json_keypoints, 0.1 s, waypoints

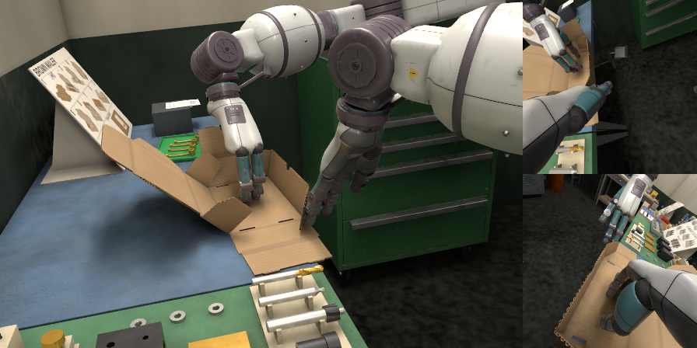R 877 32 877, 3 -15 -99, -20 97 -15, 38, tips 21 29 154, 30 88 154, 6 87 154. L 700 298 904, -20 32 -93, -47 80 38, 35, tips 73 -128 92, 38 -178 119, 8 -189 126. Base. Camera 848 883 1243, 0 -93 -38, -100 3 -9
{"right": {"points": [873.9, 50.6, 995.8, 883.2, 4.3, 881.7, 871.7, 60.6, 872.8], "thumb": [21.3, 29.0, 153.6], "index": [29.8, 87.7, 154.3], "middle": [6.2, 87.3, 154.5]}, "left": {"points": [723.3, 259.7, 1014.8, 686.8, 320.3, 914.1, 712.9, 276.5, 893.3], "thumb": [72.6, -128.0, 91.6], "index": [37.8, -177.7, 119.1], "middle": [8.0, -189.2, 126.5]}, "base": [0.0, 0.0, 0.000]}

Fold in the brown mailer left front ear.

{"right": {"points": [872.6, 53.3, 981.6, 883.3, 0.3, 869.3, 870.0, 65.2, 857.6], "thumb": [21.5, 29.4, 153.1], "index": [30.7, 104.7, 155.6], "middle": [6.2, 87.2, 154.5]}, "left": {"points": [743.3, 258.7, 1018.8, 701.8, 316.8, 918.4, 731.5, 274.2, 897.1], "thumb": [72.3, -127.8, 92.2], "index": [38.1, -177.8, 119.1], "middle": [6.1, -189.8, 125.3]}, "base": [0.7, -0.4, 0.000]}
